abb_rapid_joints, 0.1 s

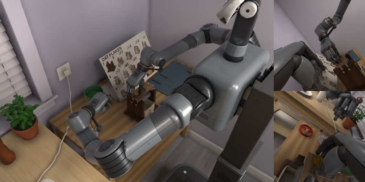R joints 57 44 -73 114 69 -49 -5, 455 65 188, 0 -1 -100, 9 100 -1, 31, tips 17 23 124, 26 70 124, 6 71 124, -13 40 66. L joints 11 84 -47 98 -3 57 55, 459 241 245, 16 -65 -74, -18 72 -67, 0, tips 23 -44 80, 24 -48 124, 6 -44 75, -13 -40 67. Torso joints 756. Base. Camera -179 725 1090, 50 -52 -69, -72 -69 0
T_ROB_R: MoveAbsJ [57.3,43.6,-72.9,114.5,69.4,-48.9,-5.3], vmax, fine, tool0;
T_ROB_R: g_MoveTo 31.2;
T_ROB_R: Set_thumb [16.8,22.8,123.8];
T_ROB_R: Set_index [25.7,70.4,124.4];
T_ROB_R: Set_middle [5.6,70.5,124.5];
T_ROB_R: Set_ring [-13.1,40.4,66.3];
T_ROB_L: MoveAbsJ [10.8,83.7,-47.2,98.1,-2.9,57.2,55.3], vmax, fine, tool0;
T_ROB_L: g_MoveTo 0.0;
T_ROB_L: Set_thumb [23.3,-44.2,80.3];
T_ROB_L: Set_index [23.5,-47.8,124.0];
T_ROB_L: Set_middle [5.6,-43.9,74.8];
T_ROB_L: Set_ring [-13.1,-40.3,66.8];
Set_torso [755.7];
Set_base [0.0,0.0,0.0];

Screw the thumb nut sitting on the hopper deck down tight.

T_ROB_R: MoveAbsJ [59.8,43.0,-72.4,111.5,80.9,-50.1,-19.7], vmax, fine, tool0;
T_ROB_R: g_MoveTo 31.1;
T_ROB_R: Set_thumb [16.6,22.1,123.8];
T_ROB_R: Set_index [26.2,71.1,124.3];
T_ROB_R: Set_middle [5.6,70.4,124.5];
T_ROB_R: Set_ring [-13.3,40.5,65.7];
T_ROB_L: MoveAbsJ [10.7,83.8,-47.1,98.3,-2.8,57.2,55.2], vmax, fine, tool0;
T_ROB_L: Set_thumb [23.3,-44.7,80.0];
T_ROB_L: Set_index [23.6,-46.9,123.8];
T_ROB_L: Set_middle [5.6,-43.3,75.1];
T_ROB_L: Set_ring [-13.0,-39.8,66.3];
